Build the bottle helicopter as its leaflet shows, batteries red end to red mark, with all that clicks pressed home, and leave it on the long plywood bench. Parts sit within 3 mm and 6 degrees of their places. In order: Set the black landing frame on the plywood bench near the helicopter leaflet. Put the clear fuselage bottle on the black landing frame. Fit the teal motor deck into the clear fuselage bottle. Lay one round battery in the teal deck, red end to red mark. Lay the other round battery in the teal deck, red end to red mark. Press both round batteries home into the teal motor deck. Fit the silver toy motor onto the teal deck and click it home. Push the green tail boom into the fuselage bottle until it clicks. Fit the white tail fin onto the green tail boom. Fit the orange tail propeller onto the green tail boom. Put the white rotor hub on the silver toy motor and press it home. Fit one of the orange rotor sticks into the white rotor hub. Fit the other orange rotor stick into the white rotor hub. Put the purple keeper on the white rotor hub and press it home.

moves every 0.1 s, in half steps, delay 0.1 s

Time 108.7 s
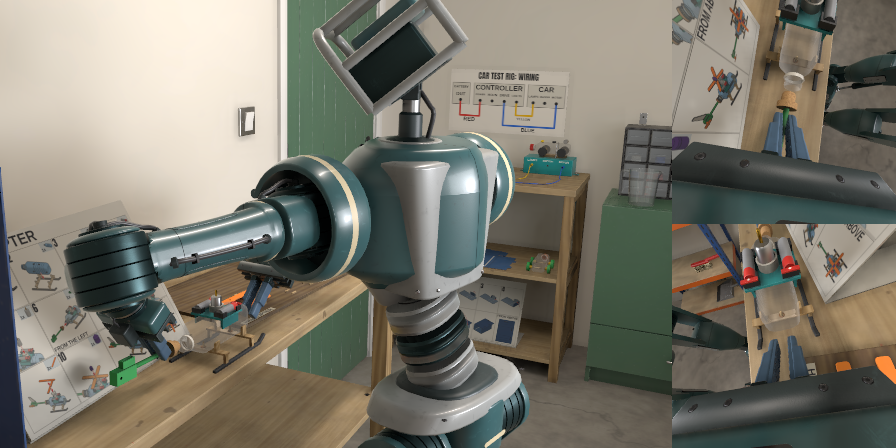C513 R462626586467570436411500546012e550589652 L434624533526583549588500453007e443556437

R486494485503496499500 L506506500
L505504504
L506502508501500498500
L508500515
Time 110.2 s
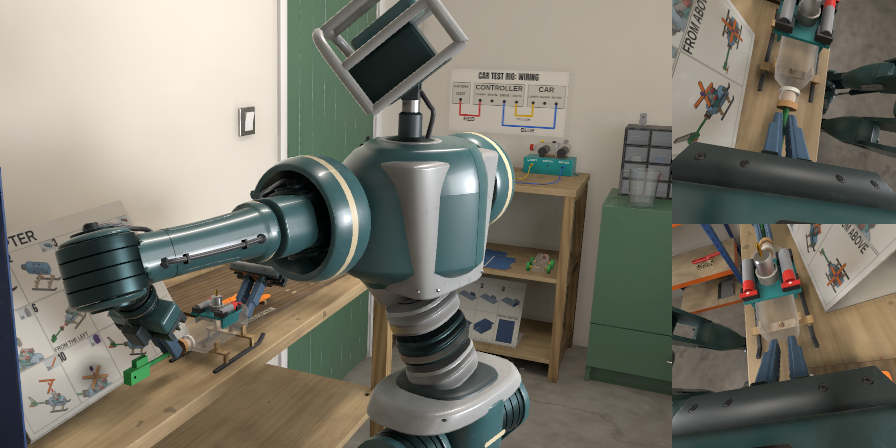C513 R459626584469571437410500544012e545588651 L437625538527582550589499454007e440557440

R494502486 L507504511
R495502484 L509504513
R493502481 L509504513
hold
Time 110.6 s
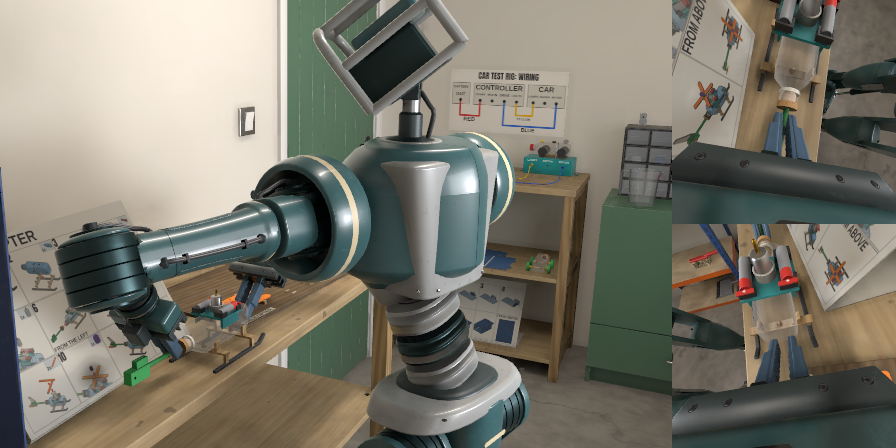C513 R459626584469572437410500544012e544588651 L438625538527582550589499454007e440557440

hold
R496498484 L505502510
R500496487 L503500505
R502494492 L501500503
R504496499 L500498500
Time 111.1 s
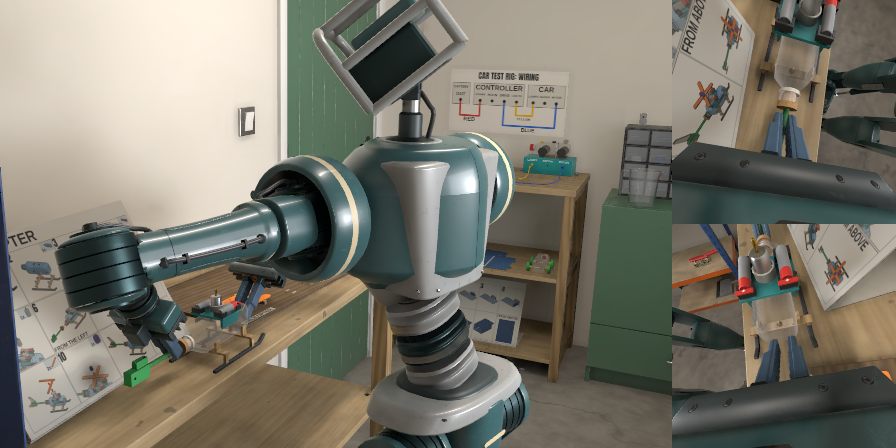C513 R459626584469572437410500544012e544588651 L437625538527583550589499454007e440557440

R505498510 L500498500
R509500519 L499498497
R512500523 L497498495
R511500518 L497500495
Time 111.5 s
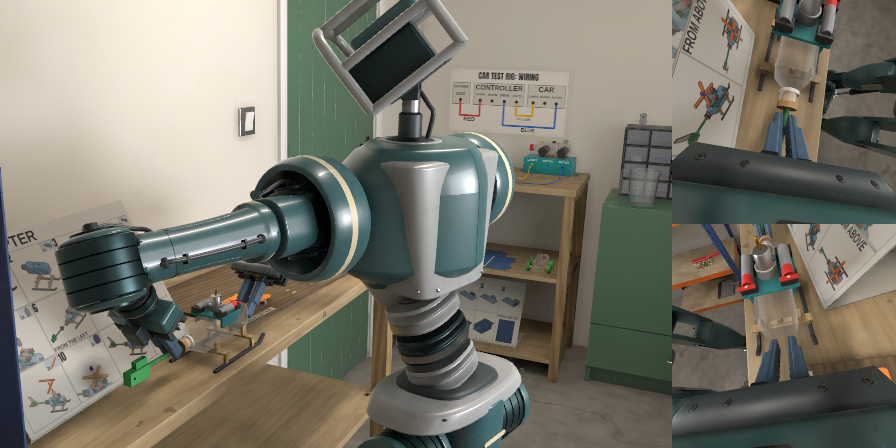C513 R460626586469571436410500544012e546588651 L437625538527582550589499454007e440557440

R505500510 L499500497
hold
hold
hold
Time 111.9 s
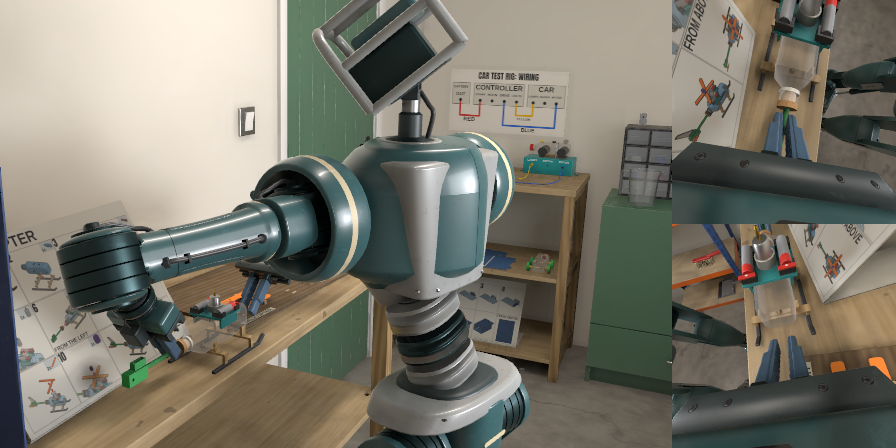C513 R462625588469571436410500544012e548588652 L437625537527582550589499454007e441557440

hold
L500498500500500500513
hold
L500500500
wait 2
